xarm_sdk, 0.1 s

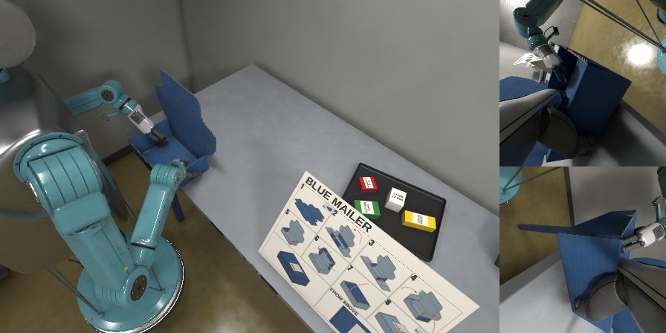R 386 -105 801, 71 -15 -68, 2 98 -19, 4, tips 13 39 123, 21 59 124, 4 57 124. L 380 134 806, 44 0 -90, -1 100 0, 19, tips 16 -35 123, 21 -70 125, 4 -69 124. Base. Camera 98 -679 1622, 42 45 -79, 74 -68 1
right.set_servo_cartesian([386.3, -105.2, 801.2, -164.3, 44.7, -169.9])
right.set_gripper_position(38)
right.move_thumb(12.7, 38.9, 123.2)
right.move_index(20.7, 58.9, 123.7)
right.move_middle(4.2, 57.5, 123.9)
left.set_servo_cartesian([379.5, 133.9, 805.9, 180.0, 25.9, -179.6])
left.set_gripper_position(172)
left.move_thumb(15.6, -35.2, 122.7)
left.move_index(20.9, -70.2, 124.5)
left.move_middle(3.9, -69.1, 124.3)
base.move(0.0, 0.0, 0.0)

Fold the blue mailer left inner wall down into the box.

right.set_servo_cartesian([385.9, -107.5, 790.7, -162.9, 45.6, -168.8])
right.set_gripper_position(0)
right.move_thumb(17.7, 61.8, 112.9)
right.move_index(20.0, 48.4, 119.3)
right.move_middle(4.5, 52.3, 121.5)
left.set_servo_cartesian([380.0, 132.9, 805.9, 180.0, 25.9, -179.6])
left.set_gripper_position(0)
left.move_thumb(18.6, -62.2, 110.7)
left.move_index(19.9, -52.2, 119.5)
left.move_middle(4.9, -60.1, 121.3)
base.move(0.0, -0.1, 0.0)
